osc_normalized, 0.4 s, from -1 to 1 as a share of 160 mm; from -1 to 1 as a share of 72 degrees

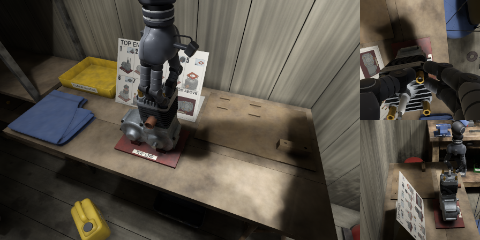R 492 135 303, 0 0 -100, -93 36 1, 12, tips 0 -18 176, 15 15 178, -15 17 178. Base. Camera 133 14 606, 66 15 -74, 21 -98 0

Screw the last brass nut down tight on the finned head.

[0.024, 0.003, 0.001, 0.002, -0.003, 0.448, 0.97, 0.000, 0.022, 0.006, 0.000, -0.035, 0.001, 0.000, -0.008, 0.002, 0.000, 0.000, 0.000]
